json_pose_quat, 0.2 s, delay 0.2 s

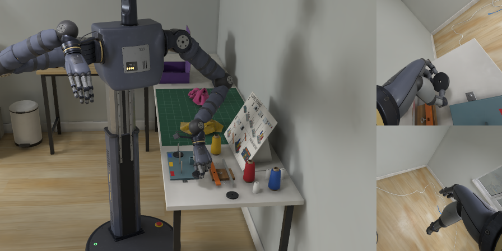R 440 -321 1358, 0 0 -100, 100 0 0, 96, tips 15 -12 123, 21 106 124, 4 106 125, -13 107 122, -28 104 102. L 352 197 845, -3 0 -100, -98 20 3, 31, tips 16 -15 109, 16 -78 108, 6 -44 67, -10 -41 60, -22 -40 54. Base. Camera 1841 -687 1903, -79 44 -42, 47 88 2
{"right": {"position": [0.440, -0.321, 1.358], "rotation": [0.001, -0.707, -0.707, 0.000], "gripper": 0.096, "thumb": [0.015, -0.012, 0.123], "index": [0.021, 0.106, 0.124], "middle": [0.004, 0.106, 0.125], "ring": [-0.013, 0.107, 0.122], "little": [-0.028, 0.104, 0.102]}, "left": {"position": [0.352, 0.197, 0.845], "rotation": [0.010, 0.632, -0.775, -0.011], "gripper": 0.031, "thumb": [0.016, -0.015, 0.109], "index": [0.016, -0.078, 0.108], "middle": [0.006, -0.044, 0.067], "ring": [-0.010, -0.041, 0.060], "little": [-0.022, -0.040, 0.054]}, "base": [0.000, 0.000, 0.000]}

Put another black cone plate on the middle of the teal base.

{"right": {"position": [0.440, -0.321, 1.359]}, "left": {"position": [0.256, 0.203, 0.875], "rotation": [0.048, 0.529, -0.847, 0.006], "gripper": 0.016, "thumb": [0.017, -0.029, 0.105], "index": [0.018, -0.066, 0.104], "middle": [0.006, -0.044, 0.066], "ring": [-0.010, -0.042, 0.058], "little": [-0.021, -0.041, 0.054]}}
